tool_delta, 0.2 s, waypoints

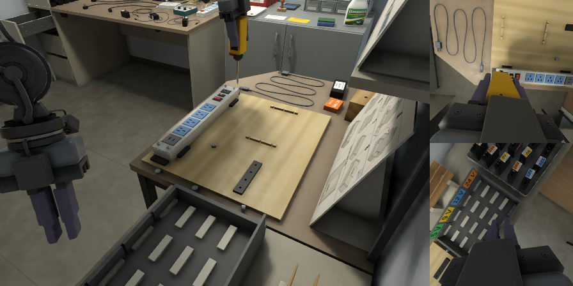R -218 333 232, 10 91 -41, -97 0 -25, 14. L 68 306 890, 17 98 -12, -59 1 -81, 46. Base. Camera 531, -2 63 78, 100 3 0

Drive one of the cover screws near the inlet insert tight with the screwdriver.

R500500500 L486507504500500499490 B500500500
